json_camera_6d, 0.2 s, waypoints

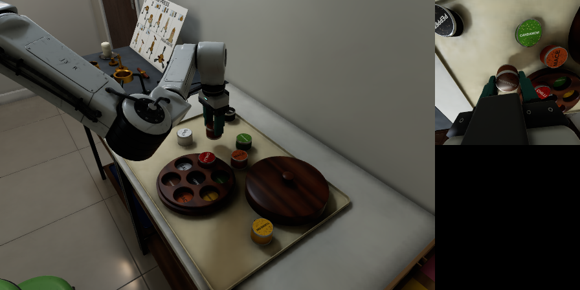R -11 -58 917, 1 77 63, 54 53 -65, 48. Base. Camera 1469, 0 -77 -63
{"arm": {"position": [-0.011, -0.058, 0.917], "rotation": [0.840, -0.348, 0.416, 0.542, 0.531, -0.651], "gripper": 0.048}, "base": [0.000, 0.000, 0.000]}

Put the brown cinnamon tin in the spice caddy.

{"arm": {"position": [-0.041, -0.039, 0.875], "rotation": [0.841, -0.343, 0.419, 0.541, 0.531, -0.652], "gripper": 0.038}, "base": [0.000, 0.000, 0.000]}
